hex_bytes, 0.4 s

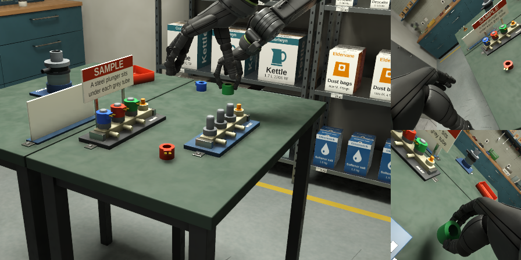R 101 361 1246, 0 100 0, -91 0 42, 27, tips 12 18 105, 20 58 106, 6 58 105, -9 36 47, -18 35 43. L 17 186 725, 0 100 0, 95 0 -32, 81, tips 13 10 103, 18 -89 104, 3 -90 105, -11 -90 102, -24 -88 86. Base. Camera 447, 1 37 93, 100 -2 0

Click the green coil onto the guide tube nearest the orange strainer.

A1D6EA7537F97FAB7FD627F073C84E80F86781D80585C82B8008008008008008007FB7FF802800800800000800800800800800800800800800800800800800800800800800800
